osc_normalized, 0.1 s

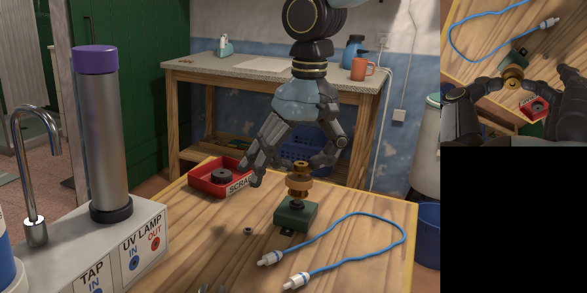R 701 2 118, -1 0 -100, 25 97 0, 33, tips 0 -31 158, 30 94 176, 0 25 161, -30 103 174. Camera 165 416 429, 84 -39 -38, -41 -91 2

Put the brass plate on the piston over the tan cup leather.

[0.000, 0.001, -0.014, 0.000, 0.000, 0.000, 0.77, 0.000, 0.000, 0.000, 0.000, 0.000, 0.000, 0.000, 0.000, 0.000, 0.000, 0.000, 0.000]
